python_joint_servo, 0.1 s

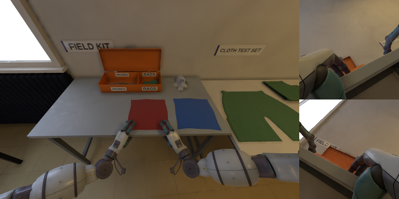R joints 69 53 -110 114 -80 -67 130, 558 -94 794, 79 38 -49, 44 22 87, 89, tips 21 3 153, 30 113 155, 6 113 154. L joints 34 55 -67 114 -93 -48 130, 556 118 796, 80 -36 -48, -44 19 -88, 90, tips 21 -3 153, 30 -113 155, 6 -113 154. Torso joints 482. Base. Head 0 45. Camera 196 0 1448, 71 0 -71, 0 -100 0
right.servo_j([1.203, 0.926, -1.921, 1.986, -1.405, -1.178, 2.261])
right.gripper.move(0.089)
right.move_thumb(0.021, 0.003, 0.153)
right.move_index(0.030, 0.113, 0.155)
right.move_middle(0.006, 0.113, 0.154)
left.servo_j([0.592, 0.953, -1.169, 1.989, -1.629, -0.832, 2.275])
left.gripper.move(0.090)
left.move_thumb(0.021, -0.003, 0.153)
left.move_index(0.030, -0.113, 0.155)
left.move_middle(0.006, -0.113, 0.154)
torso.move(0.482)
base.move(0.000, 0.000, 0.000)
head.move(0.001, 0.786)

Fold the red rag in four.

right.servo_j([1.202, 0.926, -1.921, 1.985, -1.405, -1.178, 2.262])
right.gripper.move(0.090)
left.servo_j([0.592, 0.950, -1.171, 1.982, -1.635, -0.834, 2.281])
